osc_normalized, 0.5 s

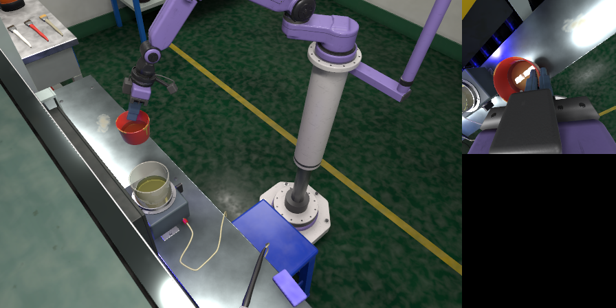R 591 -266 130, 40 -12 -91, -47 -88 -8, 8. Camera 884 541 893, -42 -49 -76, -76 64 0

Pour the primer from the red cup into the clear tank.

[0.273, 0.401, 0.484, -0.071, 0.034, 0.507, 0.98]
